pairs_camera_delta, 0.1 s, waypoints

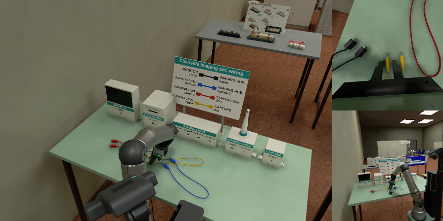R -78 258 1423, -42 71 57, 9 -59 80, 25. Base. Camera 1071, 0 -81 -59

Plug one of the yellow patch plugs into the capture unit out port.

position x=+0 y=+5 z=+4 rotation rx=+0.1 ry=-0.4 rz=-0.3 | base forward=+0 left=+0 turn_left=+0.0
